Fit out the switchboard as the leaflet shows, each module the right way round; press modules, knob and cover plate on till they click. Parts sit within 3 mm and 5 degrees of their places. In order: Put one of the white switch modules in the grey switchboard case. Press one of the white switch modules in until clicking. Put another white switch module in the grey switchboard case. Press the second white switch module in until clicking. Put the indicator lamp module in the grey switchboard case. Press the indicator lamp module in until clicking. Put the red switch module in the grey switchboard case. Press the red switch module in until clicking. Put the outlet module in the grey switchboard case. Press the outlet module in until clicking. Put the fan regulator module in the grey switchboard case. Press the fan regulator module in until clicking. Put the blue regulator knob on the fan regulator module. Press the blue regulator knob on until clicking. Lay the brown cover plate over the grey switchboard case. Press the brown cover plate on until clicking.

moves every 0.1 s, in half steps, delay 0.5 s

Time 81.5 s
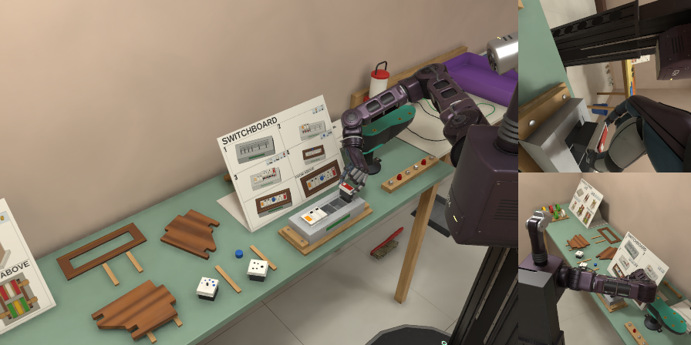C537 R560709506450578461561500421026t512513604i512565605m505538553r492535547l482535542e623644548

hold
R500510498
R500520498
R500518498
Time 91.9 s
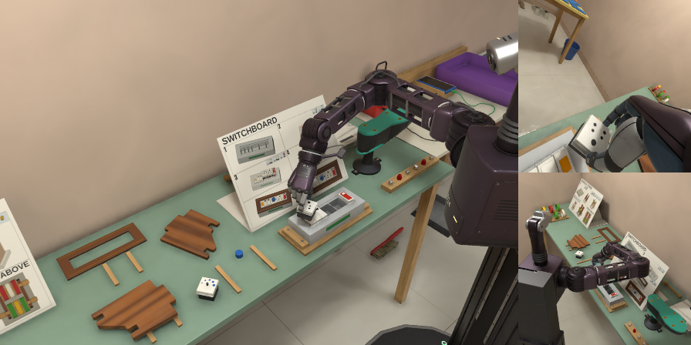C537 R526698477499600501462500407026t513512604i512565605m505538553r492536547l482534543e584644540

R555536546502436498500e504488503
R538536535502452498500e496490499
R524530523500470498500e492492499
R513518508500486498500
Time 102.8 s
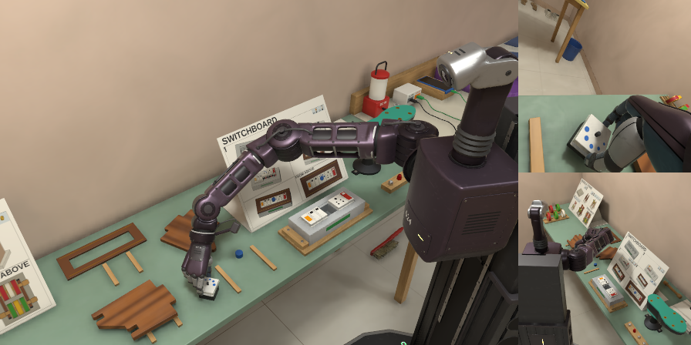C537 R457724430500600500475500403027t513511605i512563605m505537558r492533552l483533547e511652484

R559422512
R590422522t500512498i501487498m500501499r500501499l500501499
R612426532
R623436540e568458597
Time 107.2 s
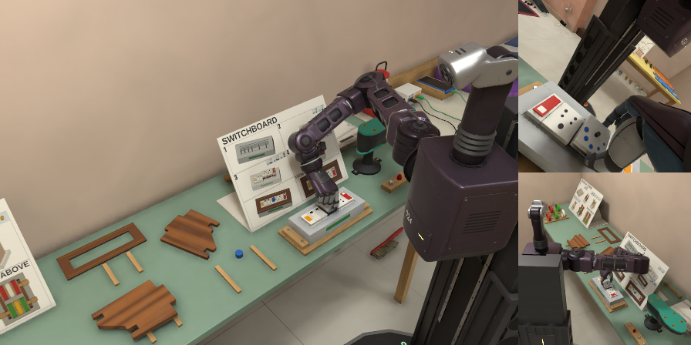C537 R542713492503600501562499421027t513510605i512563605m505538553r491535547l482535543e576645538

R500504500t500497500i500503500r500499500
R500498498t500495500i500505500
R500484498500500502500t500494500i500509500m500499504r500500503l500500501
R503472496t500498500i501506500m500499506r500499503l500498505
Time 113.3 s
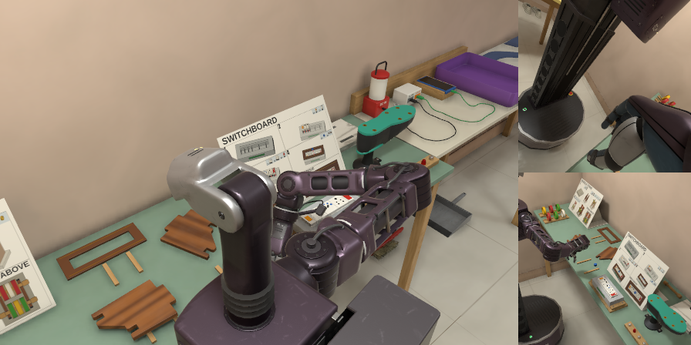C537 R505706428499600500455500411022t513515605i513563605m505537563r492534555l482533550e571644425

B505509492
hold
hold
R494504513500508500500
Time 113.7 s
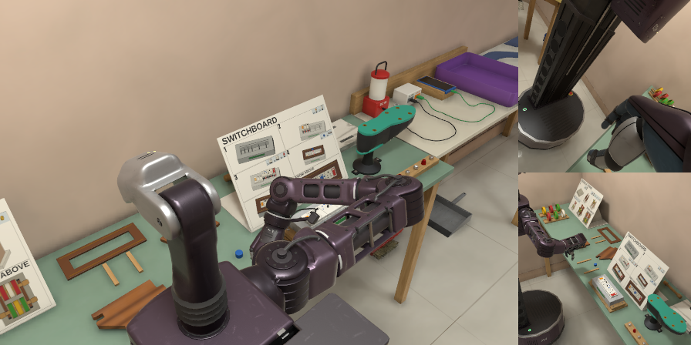C537 R499706424500600500447500415022t513515605i513563605m505537563r492534555l482533550e564644415

R483508529500520500500
R468512553500536500500
R459514574500550498500
R454514587500560498500
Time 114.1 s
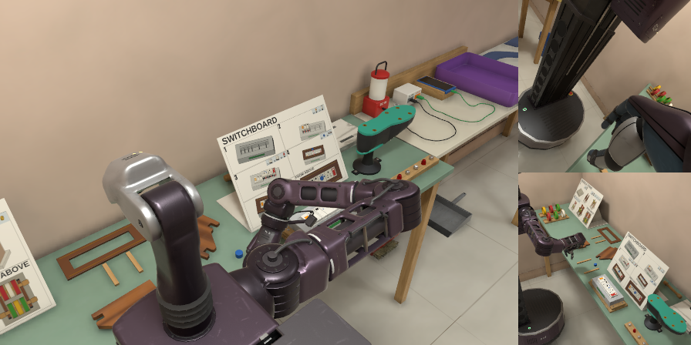C537 R497706423500600500446500416022t513515605i513563605m505537563r492534555l482533550e561644411

R453516593502564500500
R451528595502564500500
R451542591502562500500
R457554580502554500500
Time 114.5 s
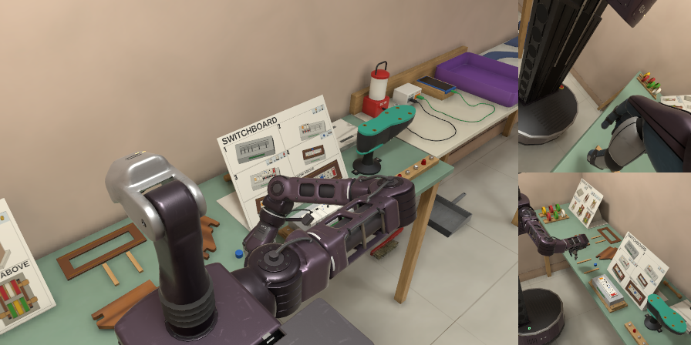C537 R495708429499600500434499424022t513515605i513563605m505537563r492534555l482533550e559644414

R469556562502542500500
R482544535502526500500
R491528515502512500500
R497512504
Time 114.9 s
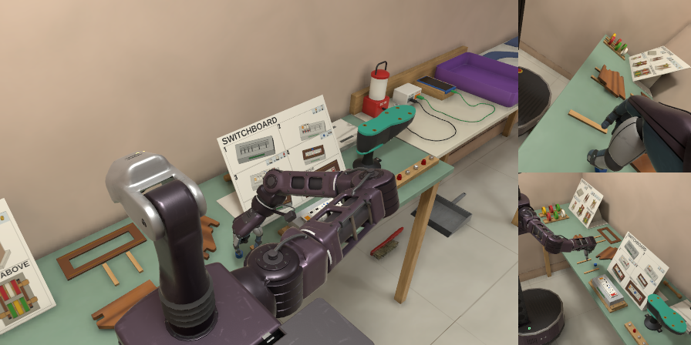C537 R485712448500600499409500459022t513515605i513563605m505537563r492534555l482533550e553645421

hold
hold
hold
hold
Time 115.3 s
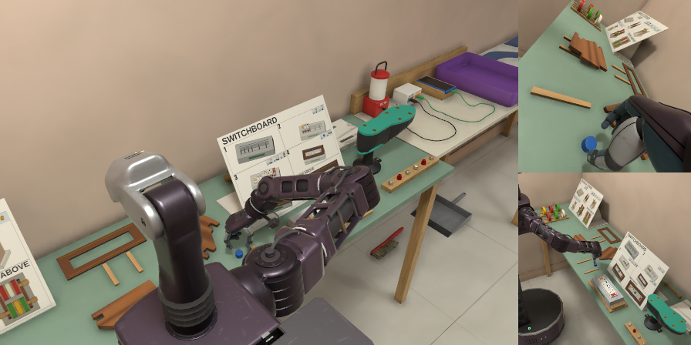C537 R478723462500600499401500489022t513515605i513563605m505537563r492534555l482533550e544648428

hold
R499498496
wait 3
R498522500
R498542500t500507500i500494500e484508509
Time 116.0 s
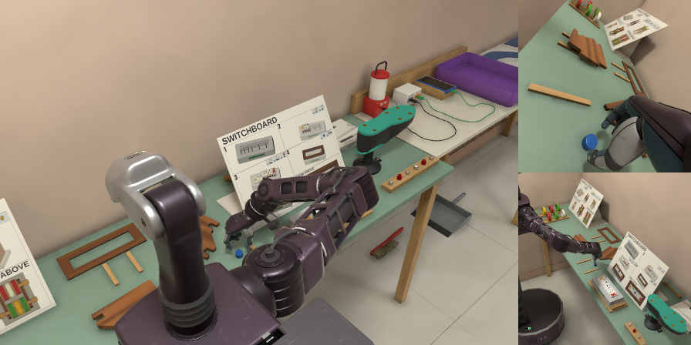C537 R478724462500600500400500490022t513515605i513563605m505537563r492534555l482533550e544648429

R498536498t500503500i500498500e486506508
Rt500508499i500493499m500500498r500500499l500500499
Rt500505500i500495500m500500499r500499500l501500500
Rm500500501l501500500
Rt500503500i500496500m500500501l500500501
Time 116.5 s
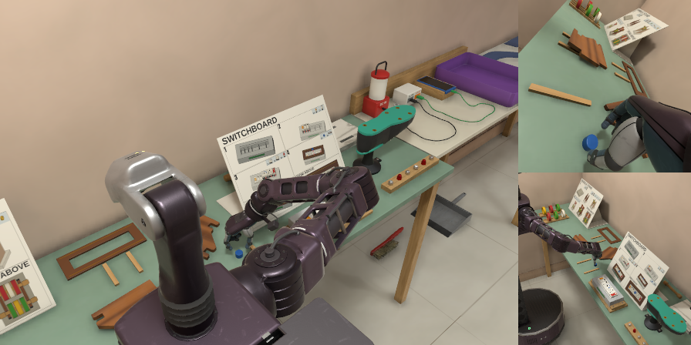C537 R478724462500600500400500490022t513515605i513563605m505537563r492534555l482533550e543649429

Rt500501499i500498499
Rt501505498i501494498m500500499r500501499l500500499
Rt501510497i502490497m500500497r500500497l500500498
Rt501511497i502489497l501500498
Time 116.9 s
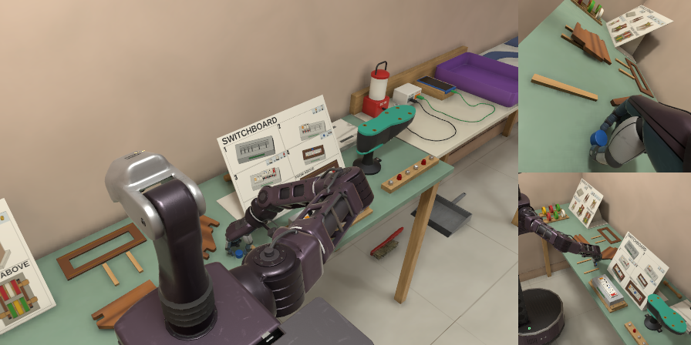C537 R478730462500600500400500490013t513521604i513558605m505537562r492534555l482533550e541650430

Ri501490497m500500497l501500498
Rm500500497r500500498l501500498
Rt501511497r500500498
Rm500500497r500500498l500500498
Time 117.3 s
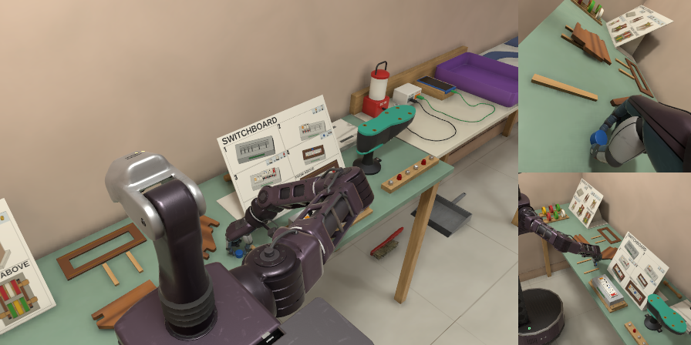C537 R478730462500600500400500490009t513524604i513554605m505537562r492534555l482533550e541650430

hold
R498498500m500500497r500500498l500500498
R498488500
R500474500500502498500
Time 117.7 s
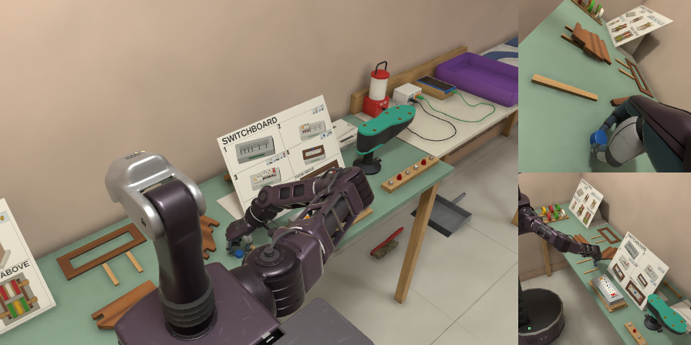C537 R478730462500600500400500490008t513524604i513554605m506537558r492533552l483533547e541650430

R508454501500506498500m500501499r500501498l500501499
R517438505500512500500
R542426517502528502500
R566424530502546500500
R588430540500560500500m500500499r500501499l500501499
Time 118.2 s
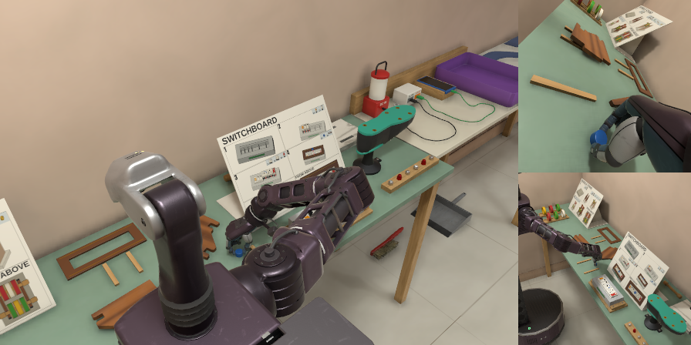C537 R478729462500600500400500491008t513524604i513554605m506537554r492533550l482533545e541649430

R598444546500566500500
R600466546500568500500
R601482548502570500500
R600494546502568498500r499501500e523504461
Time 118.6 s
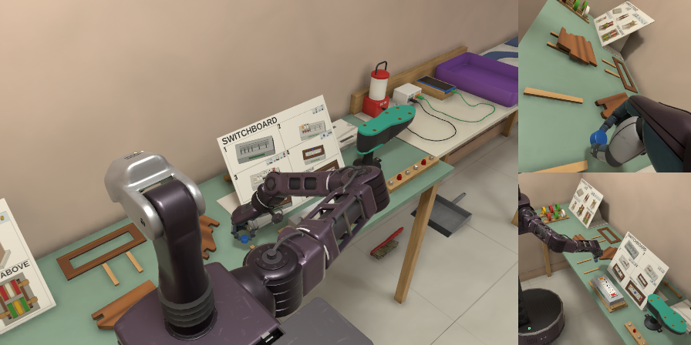C537 R484716465500600501400500505009t513524604i513554605m506538553r492534548l482534544e549646425

R601498548500570498500
R601500548500570498500
R599502548502568498500
R596510545502566498500
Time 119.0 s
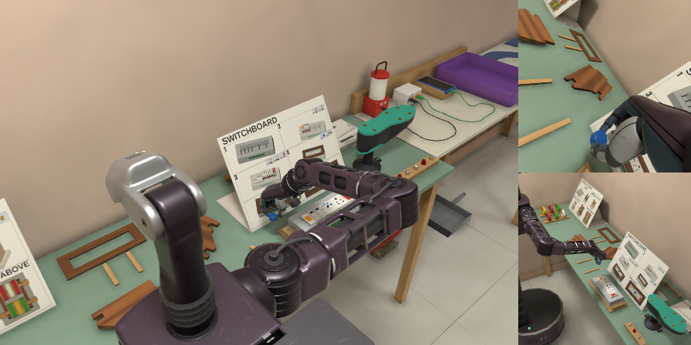C537 R505706475500600501414499551009t513524604i513554605m506538552r492535547l482535543e560644413

R586520542502560498500
R562524531502544498500
R535522518500526498500
R513512508500512498500
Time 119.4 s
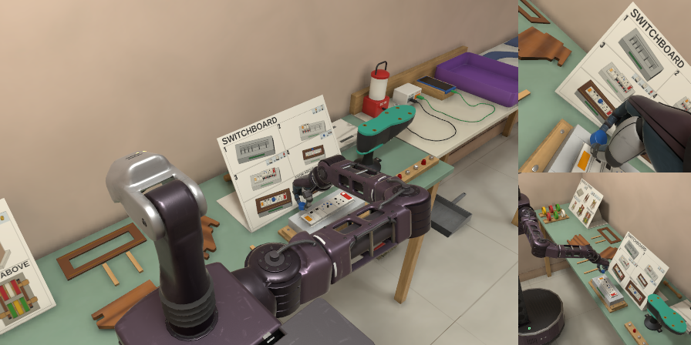C537 R526705485501600501449500586009t513524604i513554605m506538552r491536547l482535543e565644407

hold
hold
R498500498500500498500
hold
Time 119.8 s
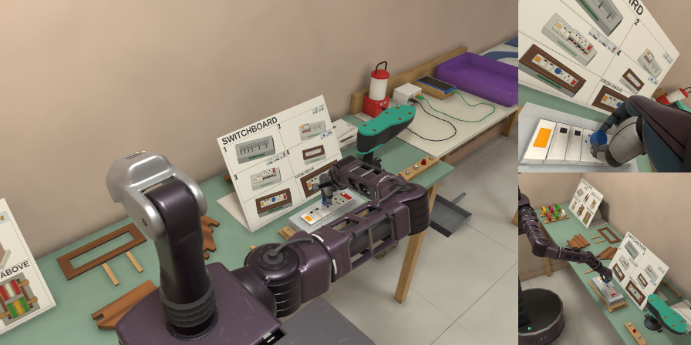C537 R542709493501600501484499599009t513524604i513554605m506538552r491536547l482535543e564643408

hold
R498504500
R500508502502500502500
R500508500
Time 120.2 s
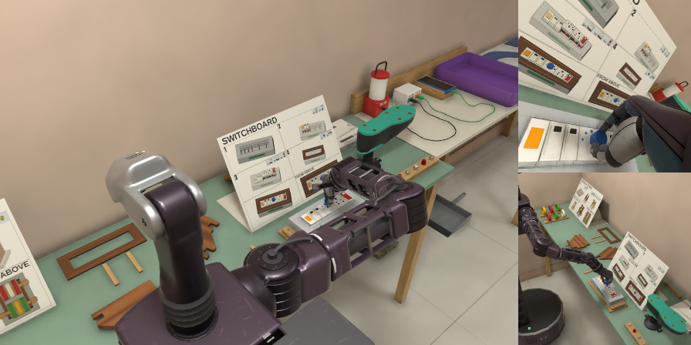C537 R543710494502600501487499599009t513524604i513554605m506538552r491536547l482535543e563643409

R498508500
R498506500500498500500
R496504499t500508498i501493498
R498502498t500503499i500498499
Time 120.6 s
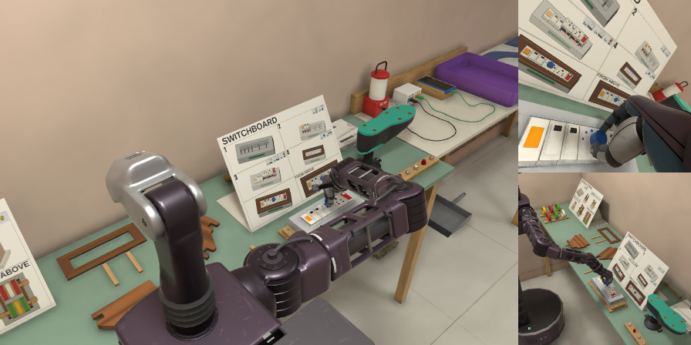C537 R543711494502600501487499599009t513524604i513554605m506538552r491536547l482535543e563643409

Rt500499500i500501500
Rt500497500i500503500
Rt500496500i500503500
hold
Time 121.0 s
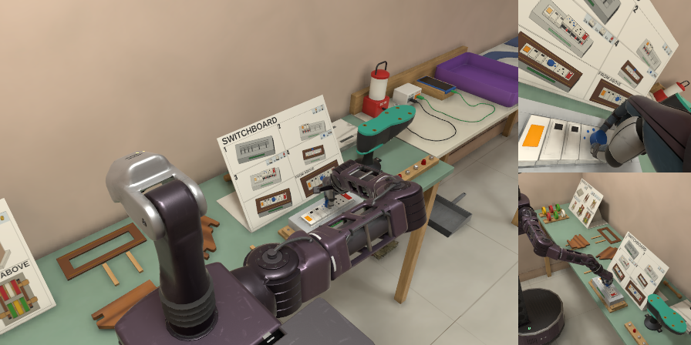C537 R544713494501600502486498599009t513524604i513554605m506538552r491536547l482535543e563644410

Ri500502500m500499503r500499502l500499502
Rt500498500i500502500m500499506r500499503l500499503
Ri500502501m500499507l501498503
Rt500499501r500499505l501499504
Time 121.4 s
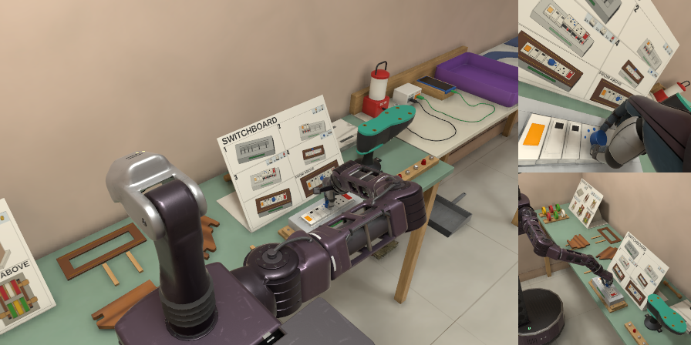C537 R544713494501600502486498599012t513522604i513556605m506538552r491536547l482535543e562644410

Ri500501500m500500504
Rm500500502r500500504l500500503
Rm500500502r500500502
R496496499
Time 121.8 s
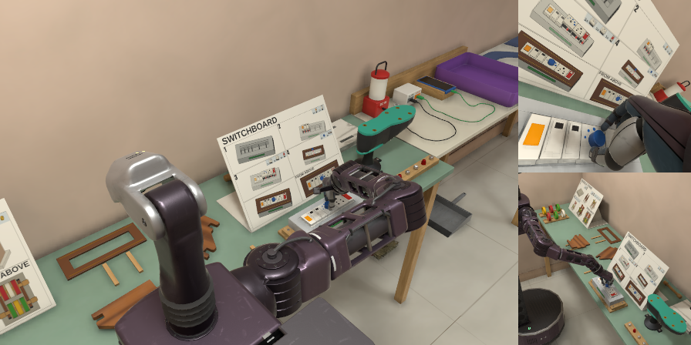C537 R544713494501600502486498599016t513519604i513559605m506537555r491535549l481534545e562644410

R495486503498500500500r500500501
R496476510498500502500
R496484522498500502500
R495500530
R494514523
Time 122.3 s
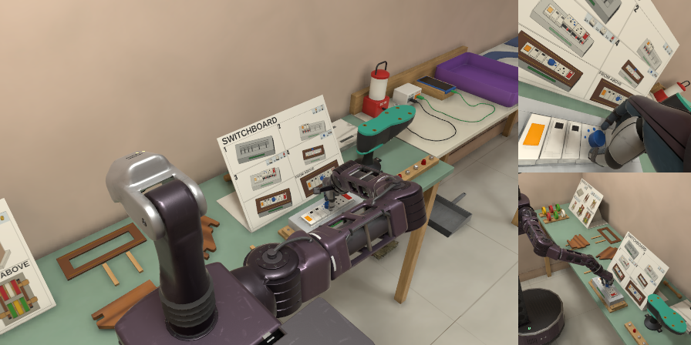C537 R544713494501600502486498599017t512518605i513560605m506536561r491534554l482533549e562644410

R496520510
R500518498
R500518498
hold
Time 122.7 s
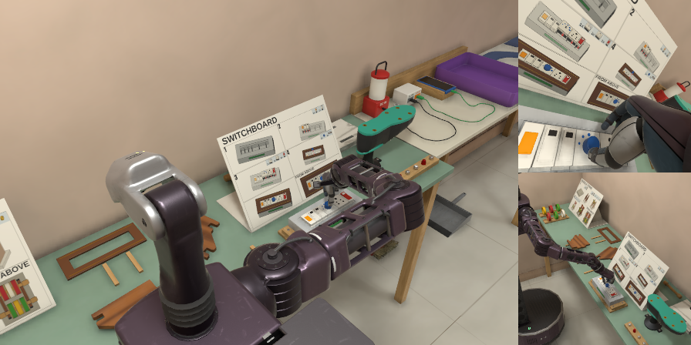C537 R543710495500600501486499599017t512518605i513560605m506536562r491534555l482533550e561644412

Rt502501500
R500514500500500500500
R500504500
R496490499
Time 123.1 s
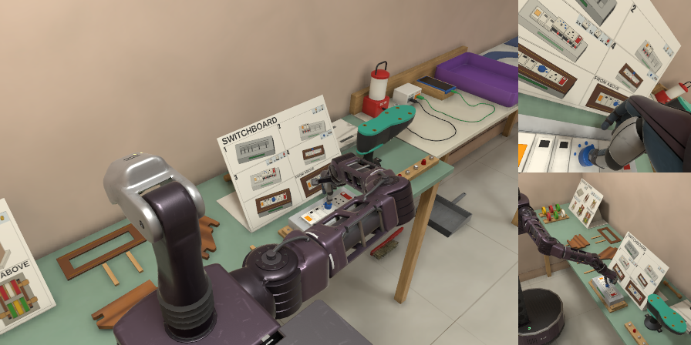C537 R543711499500600500486500599019t511517605i513560605m506536562r491534555l482533550e559644415

R483464493502498500500t502501500
R465438478502496500500t501500500
R438430459500492500500t499500500e522498469
R414440444500490500500e517502473
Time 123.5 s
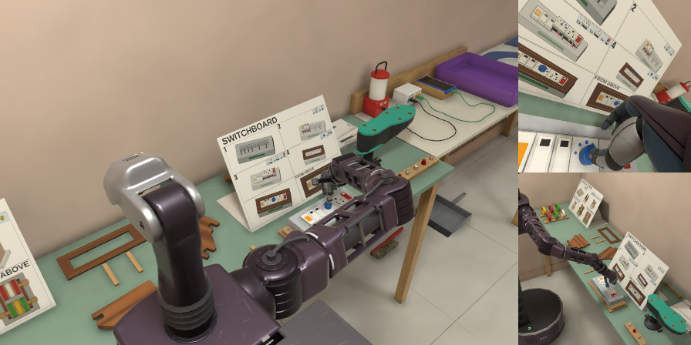C537 R543711499500600499486501599018t512518604i513560605m506536562r491534555l482533550e558644415

R397462437500488500500e514502480
R390480434500486500500e506500491
R388494432498486500500
R387498429498486500500
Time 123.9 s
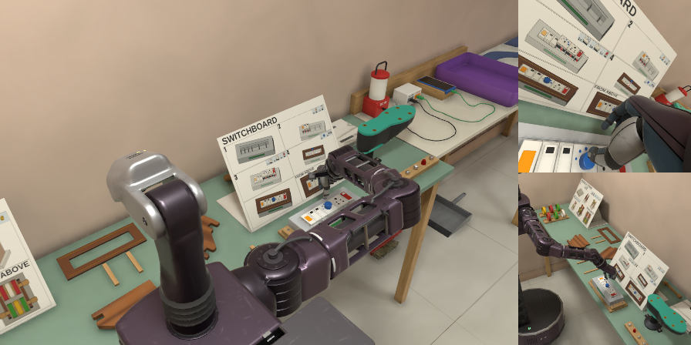C537 R540705498500600499485500599017t514519604i513560605m506536562r491534555l482533550e561643412

R388500432498486500500
R388500432500486502500
R388502432498486502500
R388500432498486502500
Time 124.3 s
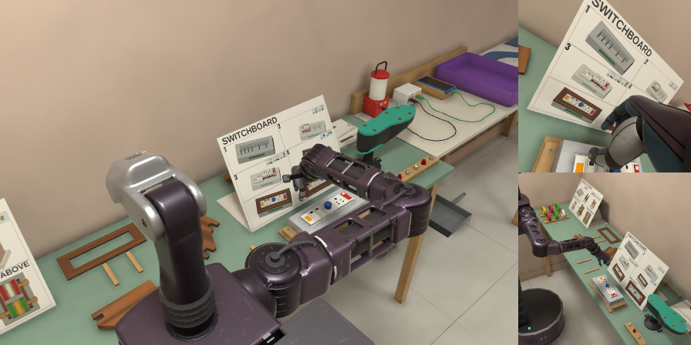C537 R518696484500600500476500597017t512518604i513560605m506536562r491534555l482533550e564643408

R390500434498486500500
R390500432500486500500
R394500435500486500500e432498561
R401500438500486500500e427496558
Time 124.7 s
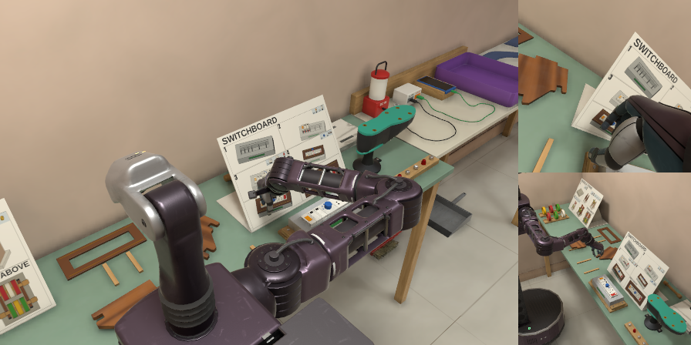C537 R498696471500600500468500595017t512518604i513560605m506536562r491534555l482533550e561643412

R425500454500490500500e437496544
R451500469498494500500
R476498484
R491498492500498502500
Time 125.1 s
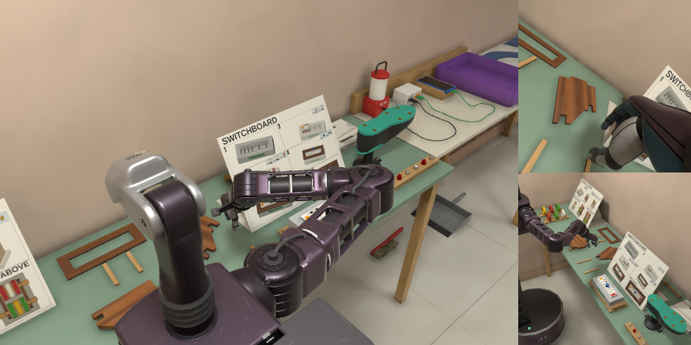C537 R475696457500600500459500591017t512518604i513560605m506536562r491534555l482533550e551643423

hold
R500500498
hold
Rt500497501i500504501
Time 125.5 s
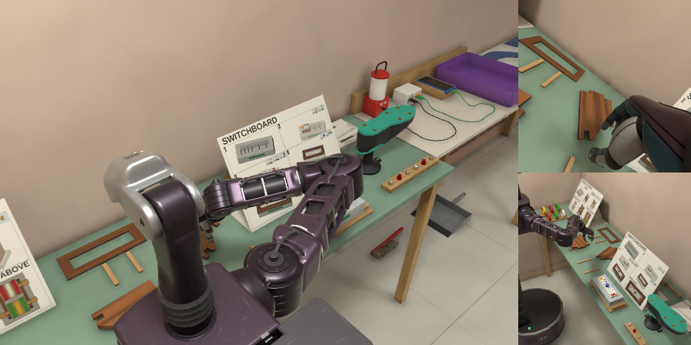C537 R458696447501600499452501588017t512518604i513560605m506536562r491534555l482533550e537643433

Rt500488502i499514502
Rt500479500i500523500
Rt500476498i500523498
Rt501482497
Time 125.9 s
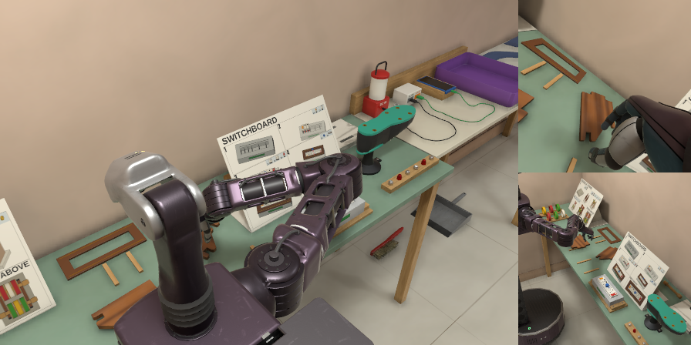C537 R458696446500600499451500587017t512518604i513560605m506536562r491534555l482533550e537643433

Rt500490498
Rt500496499
hold
hold
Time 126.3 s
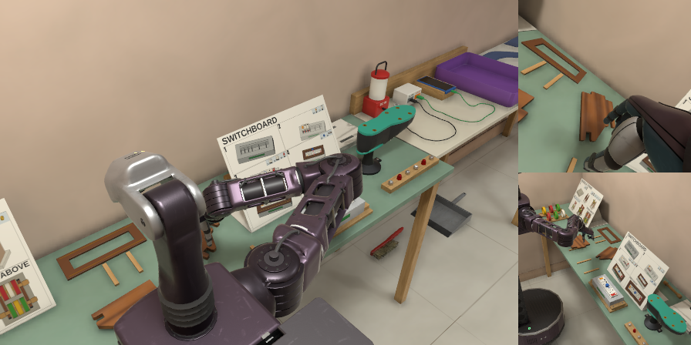C537 R458696446500600499451501587041t512503606i512579606m506536562r491534555l482533550e537643433

R481506503t500508501i500493499
R462514508500498500500t500511497i500488492
R434526517500496498500t500511495i500487490
R410534525500494500500t500512488i500490487
R396540528500492500500t500512489i501490493
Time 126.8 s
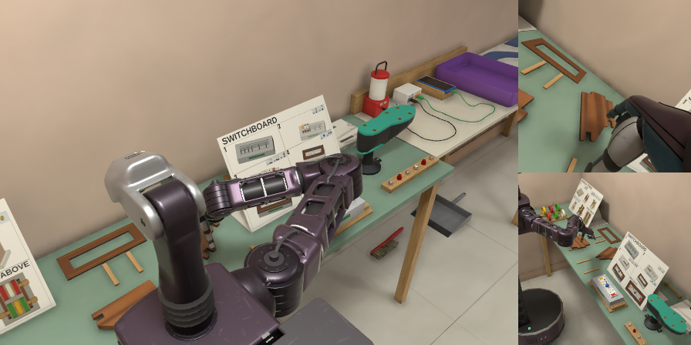C537 R458696446500600499451501587059t512489603i512587605m506536562r491534555l482533550e537643433

R387542531502492500500t501512492i501494497e394516526
R387534531502492500500t500505496i500496499e391514517
R385526530502494502500t500502499i500497500e391512509
R387524529502494502500t500501499i500498499
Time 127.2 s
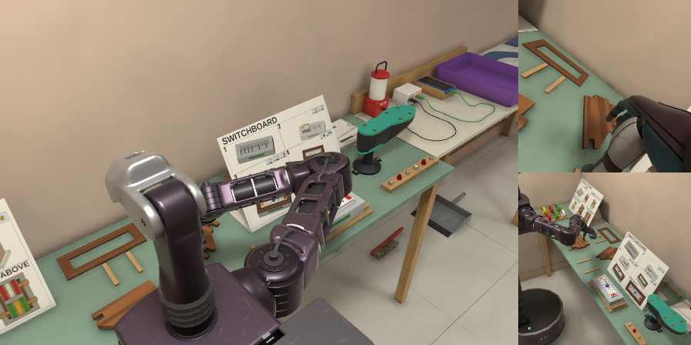C537 R451699448500600499450501587042t513500602i512574598m506536562r491534555l482533550e529644437

R387530531502492500500t500504499i500496499m500500499r500500498l501500499
R389544531502492500500t500499500i500499500m500501500r501500500l501500500
R391558530502492502500t500502500i500497500m500500499r500500499
R406562524502494502500t500499500i500500501m500500501r500500501l500500501
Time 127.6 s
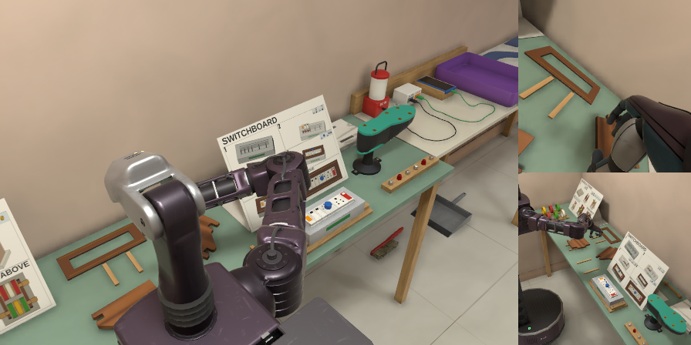C537 R428707455501600499445501584024t513514591i513565592m506536562r491534555l482533550e507647442

R426558517502496502500t501501500i500501500
R457542511
R481526505
R493512503
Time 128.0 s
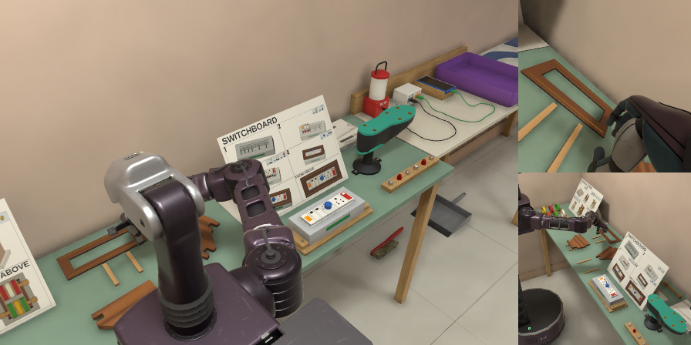C537 R404715462501600499441502581021t513516590i514561591m506536562r492534554l482533549e484652440

R498504500502498500500
R500500498
hold
R500502498
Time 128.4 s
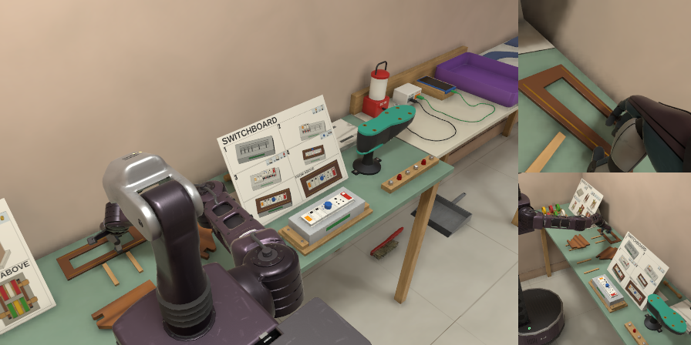C537 R389726466501600498439502579021t514516590i514562591m506536562r492534555l482533550e466661433

R500522498
R500542498
R500534498
R500512498
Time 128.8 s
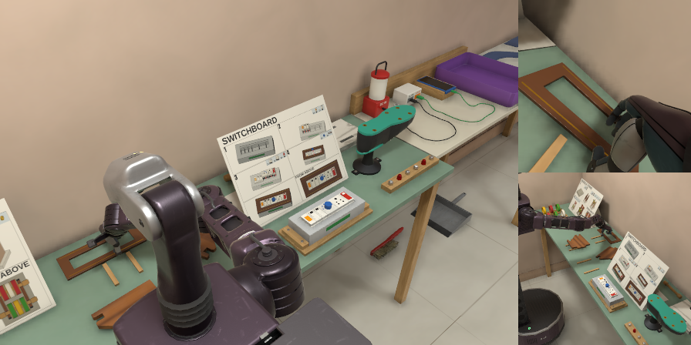C537 R388728466500600499438501578021t514516590i514562591m506536562r492534555l482533550e465662432

hold
Rt500506500i500494500
Rt500508500i500496500
Rt500509498i501492497m500500498r500500498l500500499
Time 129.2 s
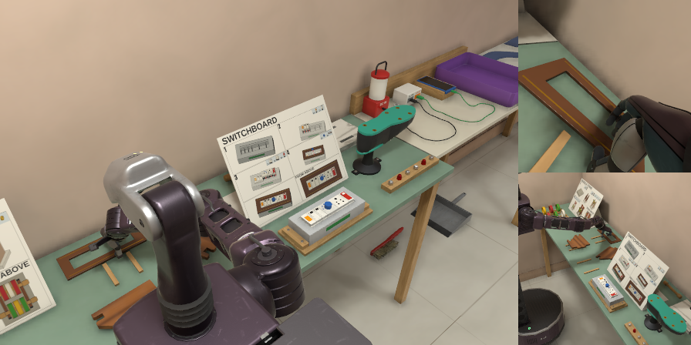C537 R388733466500600499438501578021t514516590i514562591m506536562r492534555l482533550e464665430

Rt501507500i501495500m499500500r500499500l501500500
Rt500496500i500499500
Rt500505498i501491497m500500499r500500499l500500499
Rt501514493i503484491m500500497r500500498l500500498
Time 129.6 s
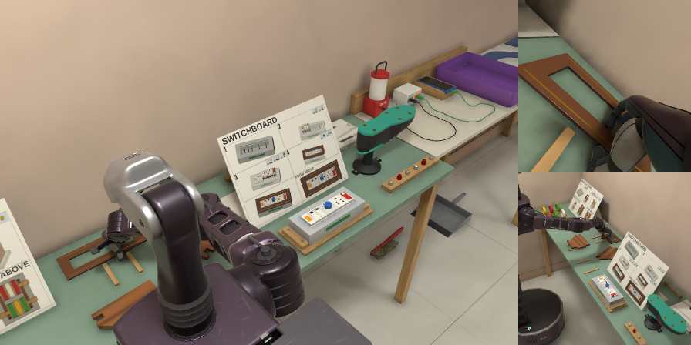C537 R388734466500600499438501578019t514517590i514561591m506536562r492534555l482533550e464666430

Rt502520490i504481489r500500497
Rm500500497l501500498
Rt503523489i505479488m500500497r500500498l501500498
Rr500500498
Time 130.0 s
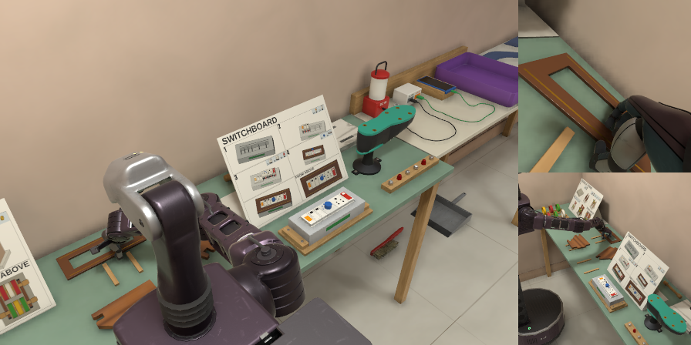C537 R388734466500600499438501578011t514523591i514557591m505536562r492533555l483533550e464666430

Rt503522488m500500497r500500498l500500498
Rr500500498l500500498
hold
R501490496m500501498r500501498l500501498e503488505
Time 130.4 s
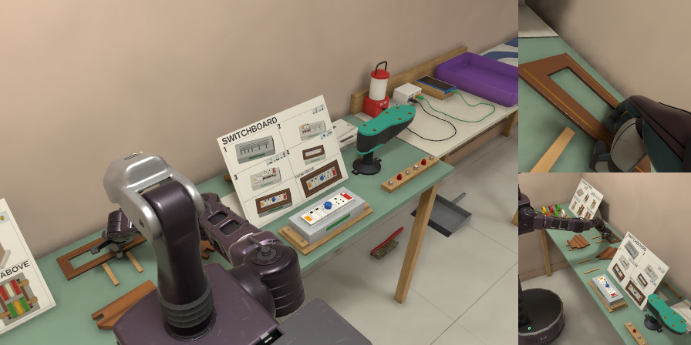C537 R389734466500600499438501578011t514522590i515556591m505536559r492533553l482533548e464666430

R507476495e514478515
R527452486e545464532
R555434473498500500500e575452546
R588422463496500499500m500501499r499501499l500501499
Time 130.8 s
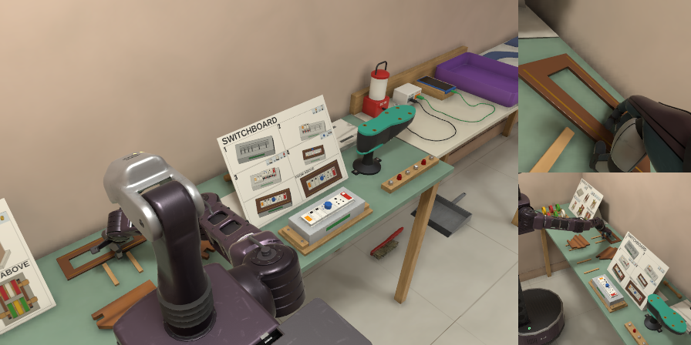C537 R388734466500600499438501578011t514523591i514555591m505536555r492533550l482533545e464666430

R611418457494500499500
R624418455494500497500
R625422459492500497500
R624436465492500497500t501522486r500501500
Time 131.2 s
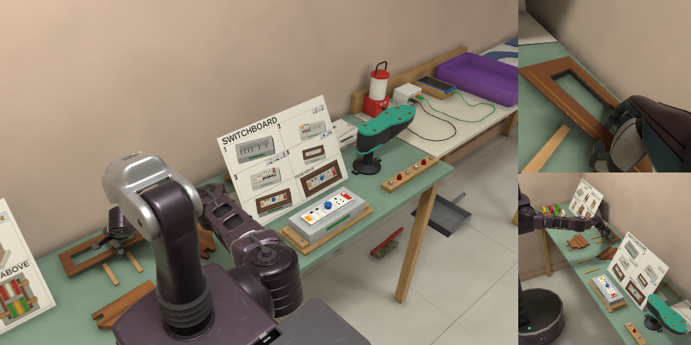C537 R392728465500600499438501578011t515523591i514555592m505537553r492534548l482534543e468662433

R625452469492500497500e624468489
R624474475493500495500e622476479
R623488481493500495500e619484468
R624496487492500497500
